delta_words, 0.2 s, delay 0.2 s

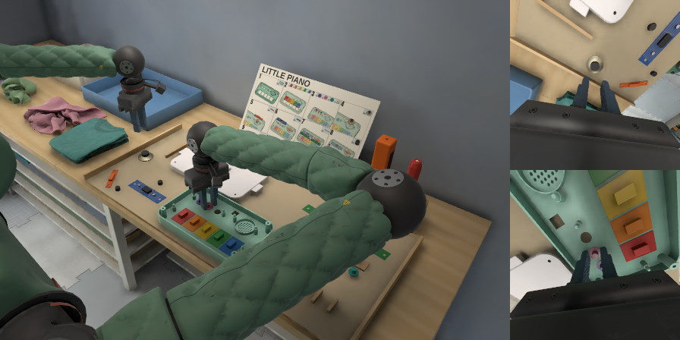R -118 767 889, 0 100 0, -80 0 -59, 20. L -350 674 1144, 0 100 0, -34 0 -94, 22. Camera 802, 1 59 81, 100 -1 0

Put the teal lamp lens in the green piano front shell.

R up 13 tipaway 0 L right 0
